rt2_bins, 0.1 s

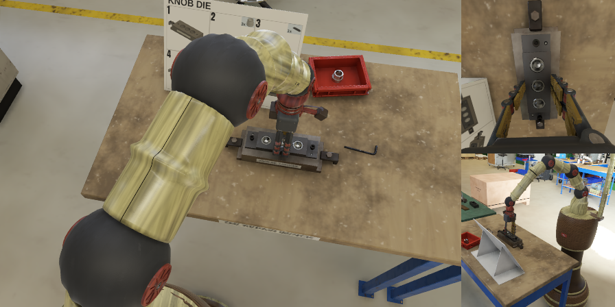R 627 -255 63, 0 0 -100, -100 6 0, 55. Base. Camera 89 -196 968, 47 8 -88, 13 -99 -2

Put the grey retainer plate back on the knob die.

0 128 128 128 128 128 128 125 128 128 128
